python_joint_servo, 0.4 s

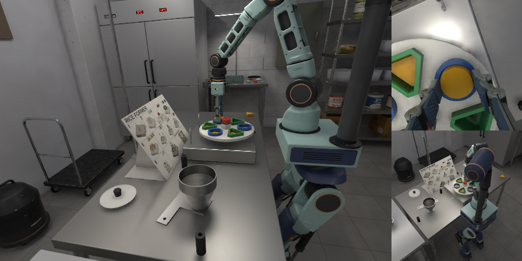R joints 27 15 -3 121 1 43 -24, 374 -196 152, 1 0 -100, -12 -99 0, 50. Torso joints 397. Base. Camera 257 839 502, 22 -90 -38, -98 -21 -6
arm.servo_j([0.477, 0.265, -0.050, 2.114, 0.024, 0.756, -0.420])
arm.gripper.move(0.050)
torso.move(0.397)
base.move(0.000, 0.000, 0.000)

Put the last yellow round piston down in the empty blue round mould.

arm.servo_j([0.477, 0.266, -0.050, 2.115, 0.024, 0.753, -0.420])
arm.gripper.move(0.066)
